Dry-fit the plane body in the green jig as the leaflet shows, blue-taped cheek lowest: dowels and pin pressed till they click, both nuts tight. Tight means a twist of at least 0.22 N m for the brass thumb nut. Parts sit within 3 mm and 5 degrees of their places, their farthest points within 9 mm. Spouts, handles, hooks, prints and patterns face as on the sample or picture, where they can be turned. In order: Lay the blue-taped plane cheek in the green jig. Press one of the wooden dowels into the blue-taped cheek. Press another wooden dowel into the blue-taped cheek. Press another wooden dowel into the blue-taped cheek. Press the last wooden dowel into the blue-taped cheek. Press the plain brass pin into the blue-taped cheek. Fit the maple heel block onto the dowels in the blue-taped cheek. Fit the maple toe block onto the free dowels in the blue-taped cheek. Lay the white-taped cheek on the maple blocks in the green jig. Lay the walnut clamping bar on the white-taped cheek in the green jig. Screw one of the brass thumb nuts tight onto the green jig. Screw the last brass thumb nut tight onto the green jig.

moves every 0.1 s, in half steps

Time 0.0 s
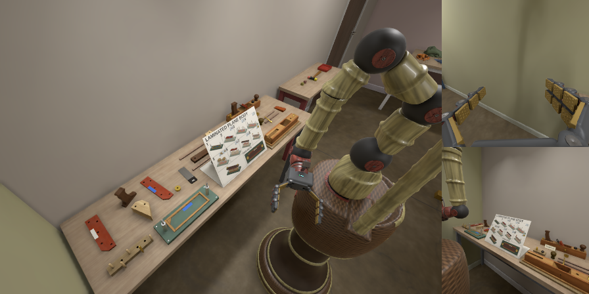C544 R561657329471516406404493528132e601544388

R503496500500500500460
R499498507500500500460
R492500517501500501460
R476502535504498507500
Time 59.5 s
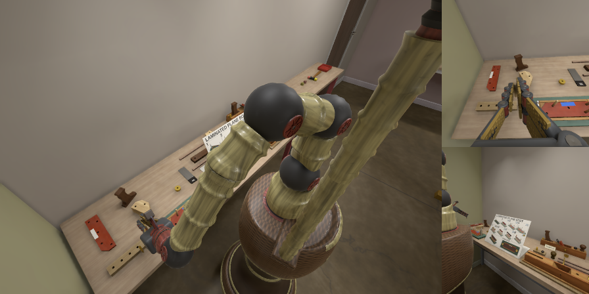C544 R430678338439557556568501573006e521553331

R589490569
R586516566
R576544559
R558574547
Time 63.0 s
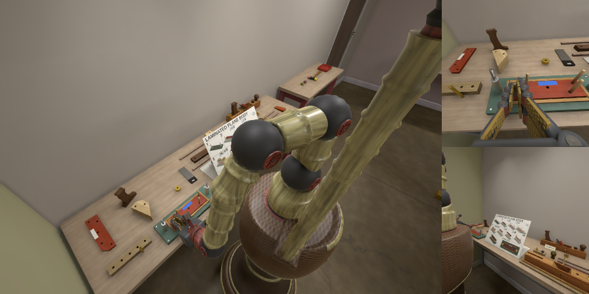C544 R451713355440556558569500572006e515573329

hold
hold
R504506504
R503500503499500499513
R503498503
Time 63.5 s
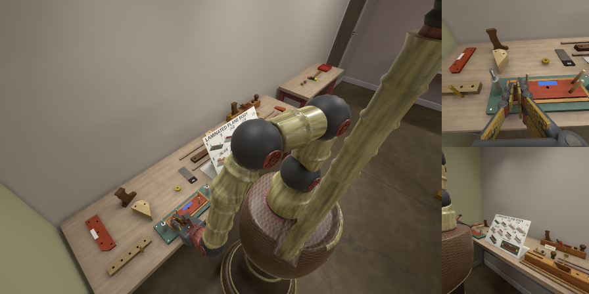C544 R451713355441557557569499572006e515572329

hold
hold
hold
hold
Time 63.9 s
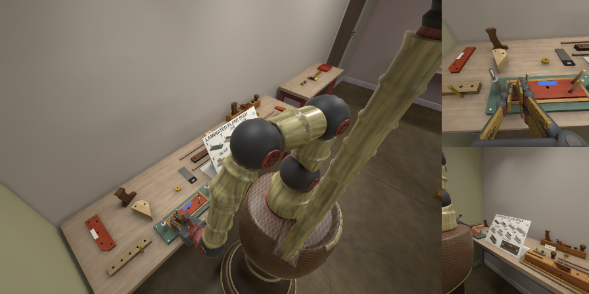C544 R451713355441557557569499572012e515572329

hold
hold
Re517506511
hold
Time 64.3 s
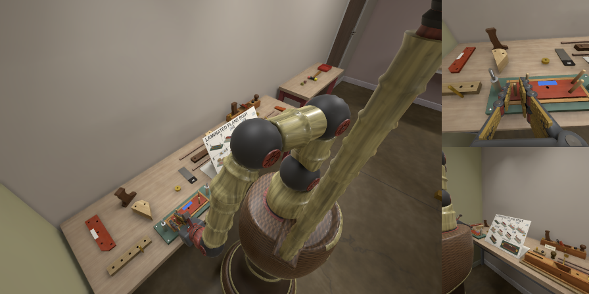C544 R451713355441557557569499572019e516572330

hold
hold
hold
hold
R504488501
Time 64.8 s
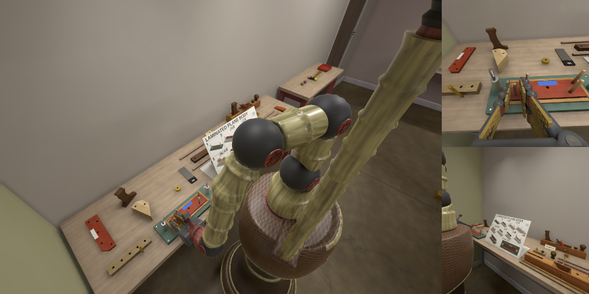C544 R451713355441557557569499572019e517573330

R504478501
R503460500
R503442500e530458518
R499418496e545446525
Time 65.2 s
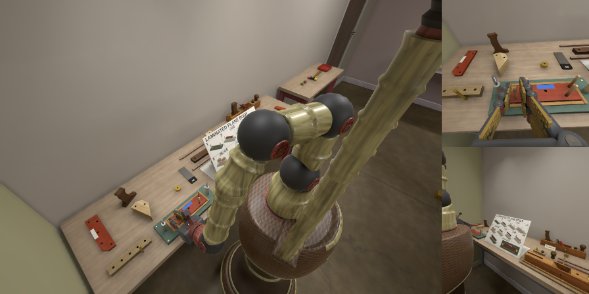C544 R451706355441557557569499572019e521567332

R497404489499500499500
R486402463
R474416438499500499500
R459452411499500499500
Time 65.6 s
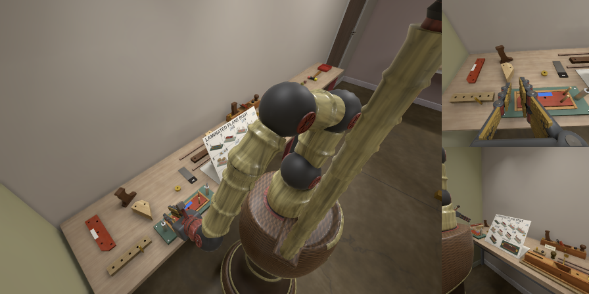C544 R448688348441558556569500573019e529554335

R453494397
R453530394499500499500
R456546400496500499500
R460554412496500499500
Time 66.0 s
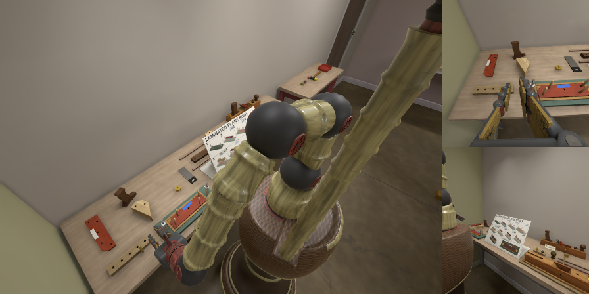C544 R438691327442560556569499572019e521560323

R463556429
R467552462
R475542492
R484526507
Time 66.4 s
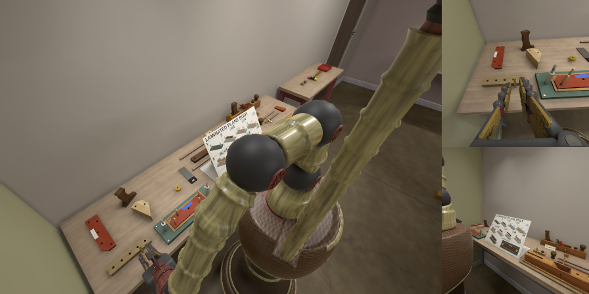C544 R430702317443560556570499572019e512571314

R494510508
R500502506
hold
hold
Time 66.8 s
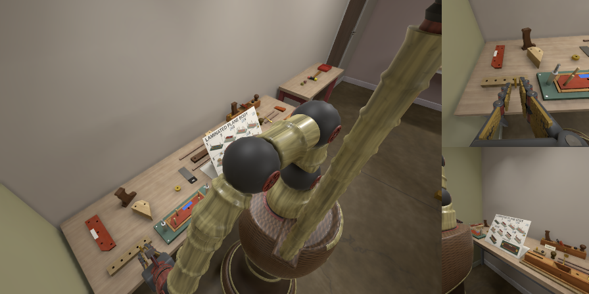C544 R429704318442561555569500572019e511572315

hold
R500500503
R496504507
R492512511
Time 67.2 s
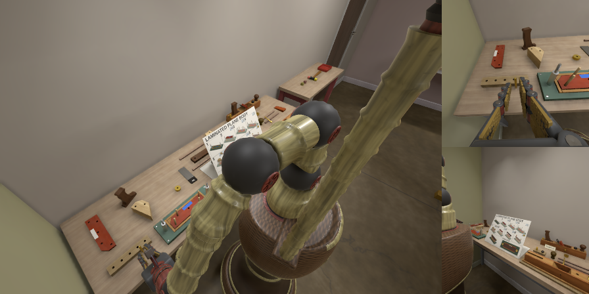C544 R429705318442561555569500572019e511573315

R486518514499498499500
R482524518
R479526521
R480526523
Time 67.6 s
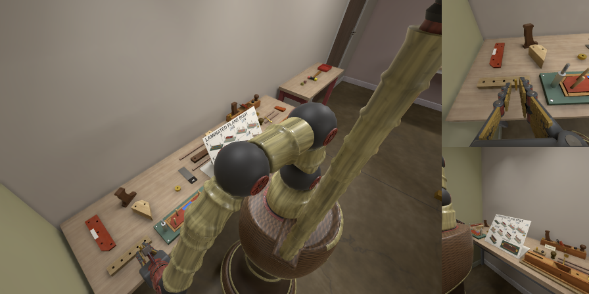C544 R425710321443561554569500573019e507577316

R479522521
R483522520
R486518517
R492512514
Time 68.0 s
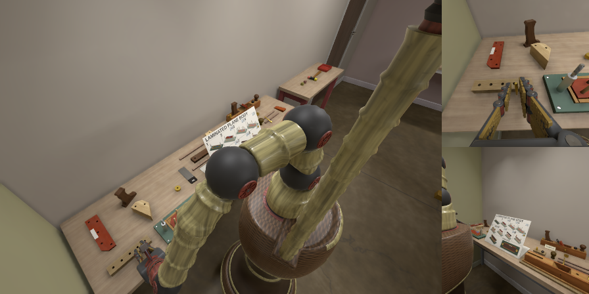C544 R420716326443561554569500573019e503581317

R496504507
R500500503
R501498501
hold
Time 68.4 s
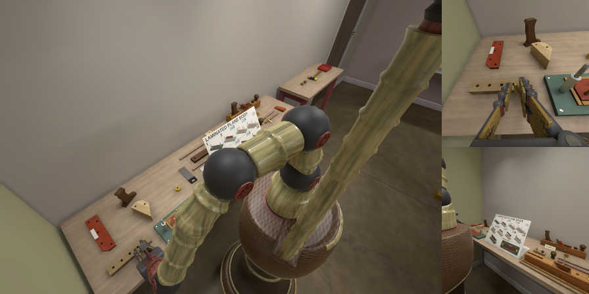C544 R419717327442561554568500573019e502582317

R501496501500500500481
hold
R504496501
hold
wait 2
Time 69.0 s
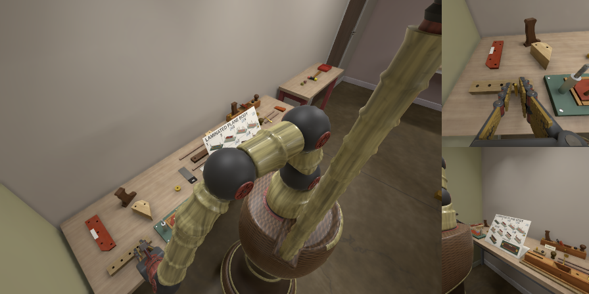C544 R419717327443561554568500573018e502582317

hold
hold
hold
hold
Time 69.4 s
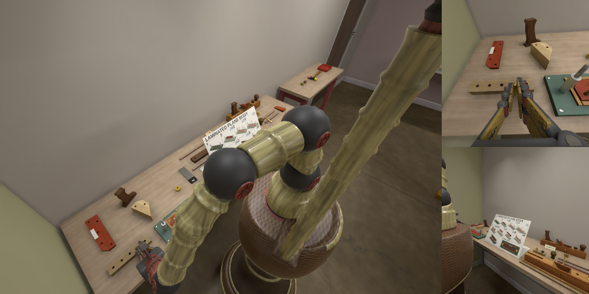C544 R419717327443561554568500573007e502582317

hold
hold
hold
hold
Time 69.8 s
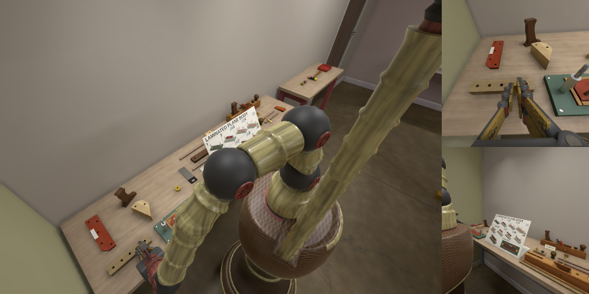C544 R419717327443561554568500573006e502582317

R503488500
R504478501
R508458503
R520444506
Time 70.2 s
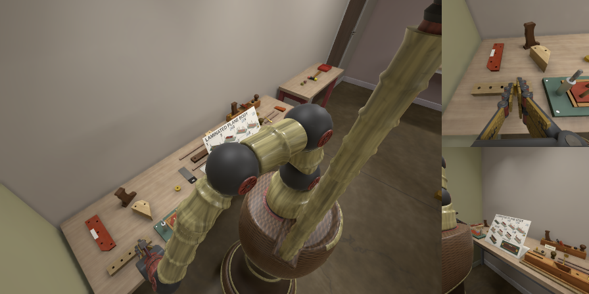C544 R420714327442561554568500573006e503579318

R552444515
R586458524
R608474531
R613484537501502501500
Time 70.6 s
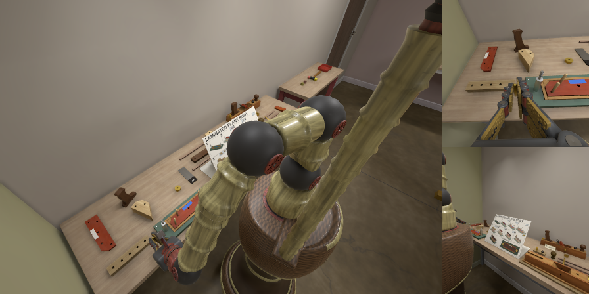C544 R437704332442561553568501573006e514568322

R608490551
R598490563
R581490583
R567488597
